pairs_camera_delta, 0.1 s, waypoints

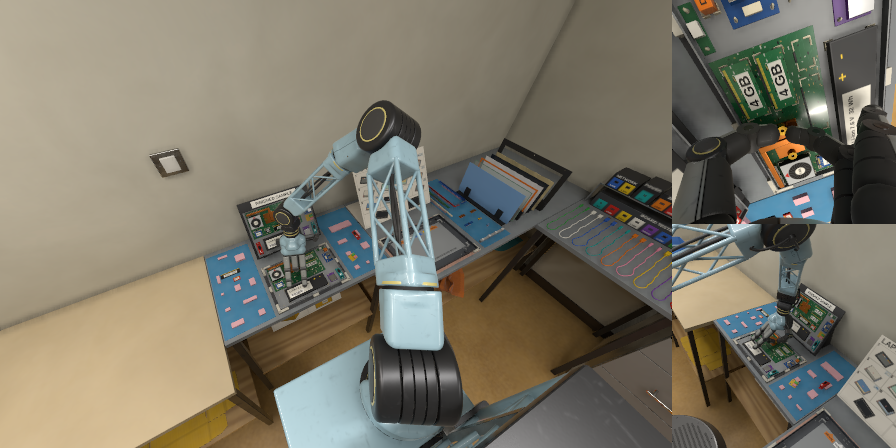R -166 173 1092, 2 78 63, 12 62 -77, 6, tips 0 -18 158, 30 107 171, 0 12 161, -30 107 171. Base. Camera 934, 0 -69 -72

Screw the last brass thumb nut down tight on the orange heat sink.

position x=+1 y=+0 z=+0 rotation rx=-1.8 ry=+26.7 rz=+28.8 grip=-6 thumb thumb_x=+0 thumb_y=+7 thumb_z=-4 index index_x=+0 index_y=+1 index_z=-1 middle middle_x=+0 middle_y=-12 middle_z=-6 ring ring_x=+0 ring_y=+1 ring_z=-1 | base forward=+0 left=+0 turn_left=+0.0
